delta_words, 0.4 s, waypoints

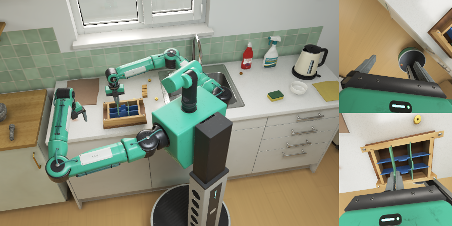R -357 1272 1417, 1 100 0, 99 -1 16, 3. L -526 1151 1108, 0 100 0, 78 0 63, 110. Base. Camera 1408, -1 70 72, 100 2 0

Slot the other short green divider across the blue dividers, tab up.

R left 1 down 9 tipaway 0 close 3 L right 0 tipaway 0 B500500500
